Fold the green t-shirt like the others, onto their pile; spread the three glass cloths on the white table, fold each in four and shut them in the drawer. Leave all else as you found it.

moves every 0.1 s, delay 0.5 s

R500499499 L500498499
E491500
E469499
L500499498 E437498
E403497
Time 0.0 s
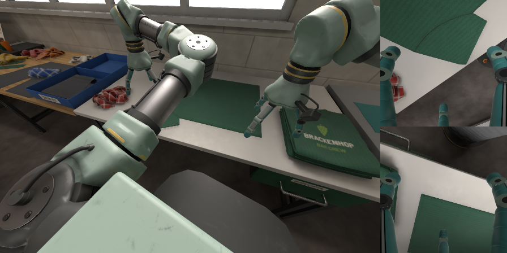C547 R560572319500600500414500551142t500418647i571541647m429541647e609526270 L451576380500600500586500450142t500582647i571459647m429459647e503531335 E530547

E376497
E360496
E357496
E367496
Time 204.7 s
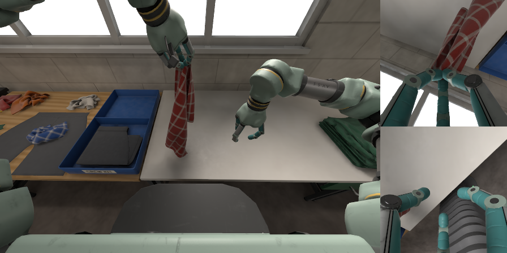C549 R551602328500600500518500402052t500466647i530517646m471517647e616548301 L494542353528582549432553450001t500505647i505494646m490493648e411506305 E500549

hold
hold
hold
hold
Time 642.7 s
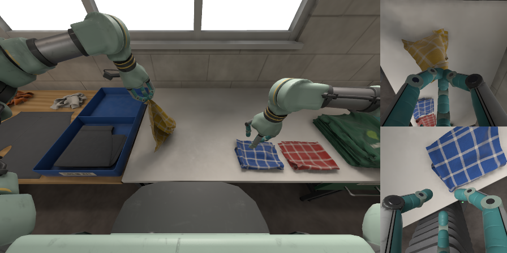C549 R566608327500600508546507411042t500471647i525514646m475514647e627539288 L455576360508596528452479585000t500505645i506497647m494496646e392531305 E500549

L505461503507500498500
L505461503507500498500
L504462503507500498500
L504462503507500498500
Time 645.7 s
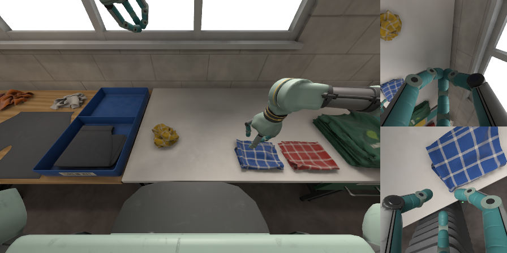C549 R566608327500600508546507411042t500471647i525514646m475514647e627539288 L462520367516579559449455573000t500507646i507496647m493495646e400507300 E500549

R445502517500513503500t500495502i507504503m493504503 L482515492495502497500t500501500
R445503517500513503500 L483516491495502497500
R446503517499513503500 L484517491495501497500i500501500
R446504517499513503500t500499501 L484518491495501496500t500499500
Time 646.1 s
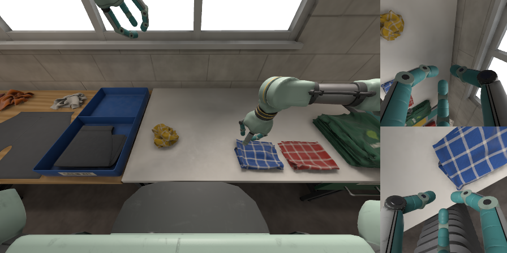C548 R557608330499600508540508409027t500477645i518511644m482510644e620537296 L460522366517580557449458575029t500524647i518488647m482488647e397509299 E500549

R446504517500514503500i501500501 L484519490494502496500i500501500m500501500
R446505516500514502500 L483521490494502496500
R447507516499514501500 L483521490494502497500
R447510515498513501500 L484521490495502497500
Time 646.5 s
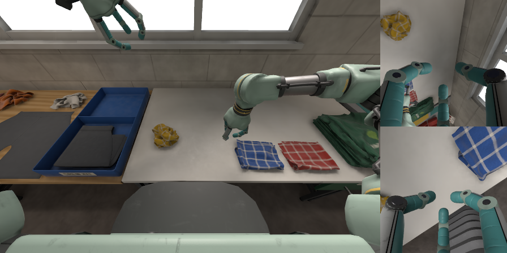C549 R538610336498600508525508404033t500475646i521512646m479512646e602535310 L454529364522583552449465579043t500530647i525484647m475485647e390515297 E500549

R448512515498513500500 L485521491495501497500
R448514515498513500500 L487521491495502497500
R449516515498513499500e439511512 L488522490494502497500
R450518514498514499500 L487523490493502498500
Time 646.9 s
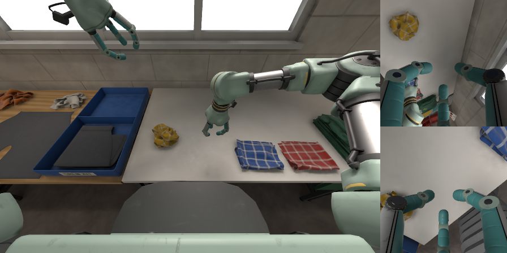C549 R523611341497600507512508401036t500474647i523513647m478513646e590535317 L449534361526584547449471581042t500529646i525485647m475485647e386519295 E500549

R451520514497515499500 L486526489492502499500
R453522513497516500500 L484531488491503500500
R461523511498515500500 L483537486490504500500
R470522508499512500500 L481542484489504500500
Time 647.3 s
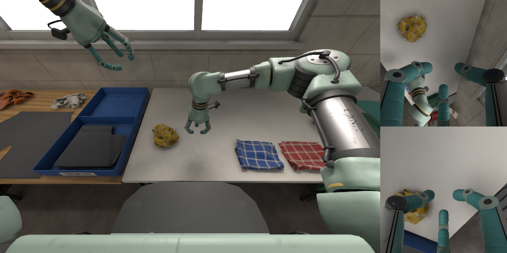C549 R506615347498600505497505400035t500474647i523513647m478513646e572537323 L444542359530586541449478583042t500529646i525485647m475486647e381524292 E500549

R479520505500508500500 L482546483488504500500
R485518503500506500500 L482548483488504501500
R489516502500504500500 L483549483488504501500
R492514501500503500500 L484548484488504501500
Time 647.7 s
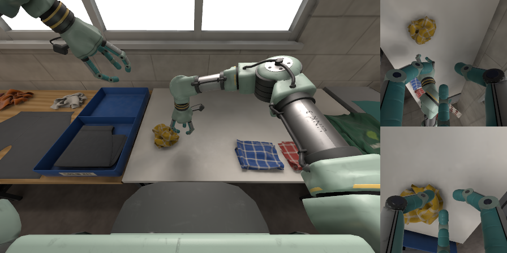C549 R490622352500600501481501402035t500474647i523513647m478513646e553542325 L440551355533588533451486586042t500529646i525485647m475486647e377529290 E500549

R495511501 L487542485490503500500
R498508500501502500500 L490533488492502500500
L494520492
hold
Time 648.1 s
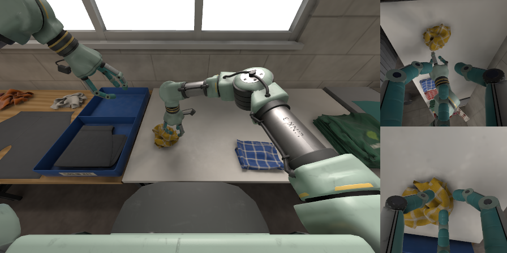C549 R481629354500600500469500405035t500474647i523513647m478513646e542549325 L434566350534592520455497589042t500529646i525485647m475486647e373537287 E500549

hold
hold
hold
hold
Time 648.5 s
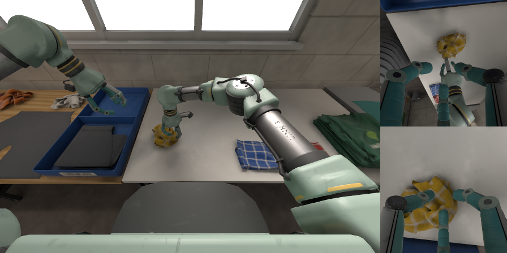C549 R479634355501600500467500406035t500474647i523513647m478513646e539553324 L429580345534594508459508591042t500529646i525485647m475486647e370543284 E500549

L502499499
L503498499
R502498498
hold
L502498499
hold
R501499499
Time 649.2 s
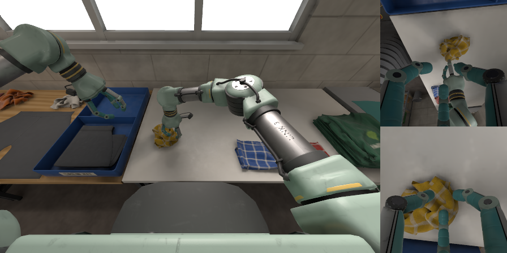C549 R479634355501600500466500406035t500474647i523513647m478513646e538553324 L428583345534594506459509591042t500529646i525485647m475486647e370545284 E500549

hold
R501501498
R501503498500502500500
R500508497500504501500
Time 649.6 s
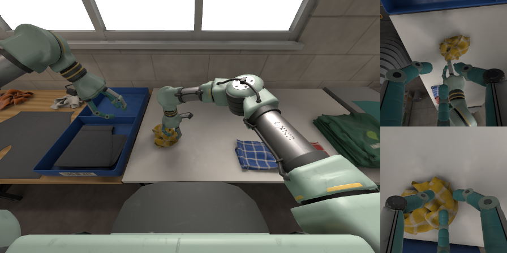C549 R479634355501600500466500406035t500474647i523513647m478513646e539553324 L428583345534594506459509591042t500529646i525485647m475486647e370545284 E500549

R499512496500506501500
R499516496500507500500
R500518496500508500500
R500519497500507500500e491514498
R501519498500505500500e492513498 Le501498502
R501517498
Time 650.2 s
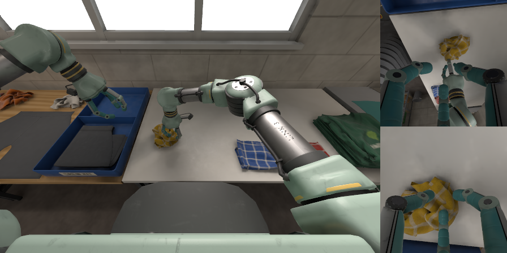C549 R479635355501600500464500407035t500474647i523513647m478513646e539554324 L428583345534594506459509591042t500529646i525485647m475486647e370545284 E500549

R501514499
R501509499
R501505499
hold
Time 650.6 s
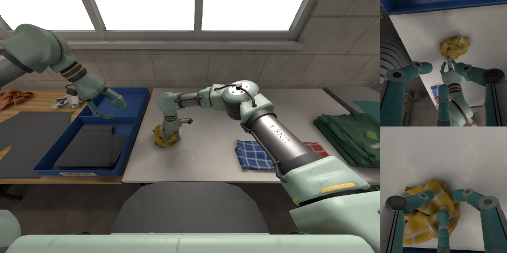C549 R478641354500600500457500410035t500474647i523513647m478513646e537557324 L428583345534594506459509591042t500529646i525485647m475486647e370545284 E500549

hold
Rm499500501
hold
Rt500504500i496498500m503499501
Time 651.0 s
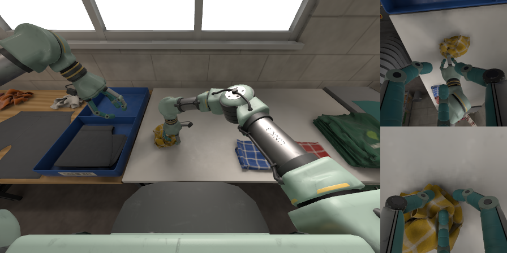C549 R478646354500600500455500411035t500474647i523513647m478513646e536560324 L428583345534594506459509591042t500529646i525485647m475486647e370544284 E500549

Rt500505500i495498500m504498500
Rt500505500i495498500m505497500
Rt500505500i495497500m505497500
Rt500505500i495497500m505497500
Rt500505500i495497500m505497500
Rt500505500i495497500m505497500
